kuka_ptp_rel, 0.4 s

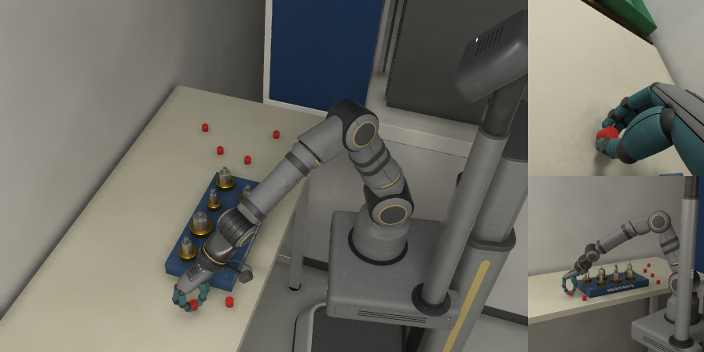R joints -10 20 28 105 -31 22 28, 468 289 24, 0 0 -100, 86 51 0, 11, tips 13 26 104, 20 49 105, 5 51 106. Torso joints 415. Base. Camera 254 1010 1118, 7 -72 -69, -99 -12 2

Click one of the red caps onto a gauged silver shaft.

PTP_REL {A1 16.68, A2 -15.64, A3 7.94, A4 6.68, A5 24.81, A6 5.24, A7 -23.51}
GRIP(0.0)
SET_thumb({thumb_x 0.1, thumb_y 2.2, thumb_z -0.6})
SET_index({index_x 0.1, index_y -1.1, index_z -0.5})
SET_middle({middle_x 0.0, middle_y -2.0, middle_z -1.2})
